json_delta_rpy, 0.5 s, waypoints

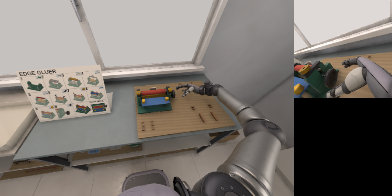R 557 -304 865, -8 93 -36, 99 2 -16, 79, tips 13 -7 104, 20 85 106, 5 85 105, -8 34 55. Base. Head -8 49. Camera 128 -14 1331, 65 -10 -75, -15 -99 0

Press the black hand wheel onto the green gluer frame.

{"arm": {"position": {"x": -14.6, "y": -36.4, "z": 75.4}, "thumb": {"thumb_x": 0.1, "thumb_y": -0.2, "thumb_z": 0.0}, "index": {"index_x": -0.1, "index_y": -0.1, "index_z": 0.0}, "middle": {"middle_x": -0.1, "middle_y": 0.6, "middle_z": -0.1}, "ring": {"ring_x": 0.0, "ring_y": 0.4, "ring_z": 0.4}}, "base": {"forward": 0.0, "left": -0.1, "turn_left": 0.0}}
